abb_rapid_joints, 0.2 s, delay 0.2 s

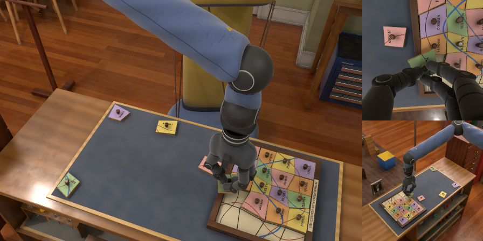R joints 98 21 -112 86 -71 9 94, 842 -67 882, -1 0 -100, 49 87 0, 0, tips 0 -10 176, 15 16 178, -15 5 175. Torso joints 711. Base. Camera 1331 -193 1646, -68 1 -74, 1 100 0
MoveAbsJ [97.7,20.6,-112.1,85.7,-71.3,8.8,94.3], vmax, fine, tool0;
g_MoveTo 0.0;
Set_thumb [0.0,-10.2,175.6];
Set_index [15.2,15.9,178.0];
Set_middle [-15.2,4.7,175.4];
Set_torso [710.7];
Set_base [0.0,0.0,0.0];

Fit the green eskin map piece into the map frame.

MoveAbsJ [96.3,17.9,-112.9,81.5,-70.1,8.8,115.8], vmax, fine, tool0;
Set_thumb [0.0,-3.3,172.5];
Set_index [15.2,8.0,175.2];
Set_middle [-15.2,3.6,174.9];
Set_torso [711.7];
Set_base [0.1,0.1,0.0];
